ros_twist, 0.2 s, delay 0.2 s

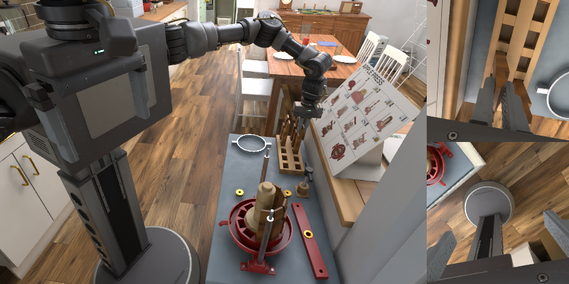R 342 -182 1316, 0 0 -100, 0 -100 0, 110. L 467 619 915, 1 0 -100, -91 -41 -1, 11. Base. Camera 607 -345 1502, -42 68 -60, 85 53 1

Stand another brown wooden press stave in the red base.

right_twist: {linear: {x: 0.000, y: 0.000, z: 0.000}, angular: {x: 0.00, y: 0.00, z: 0.00}}
right_gripper: {position: 0.110}
left_twist: {linear: {x: -0.049, y: -0.210, z: 0.097}, angular: {x: 0.02, y: 0.02, z: 0.09}}
left_gripper: {position: 0.000}
cmd_vel: {linear: {x: 0.000, y: 0.000}, angular: {z: 0.00}}
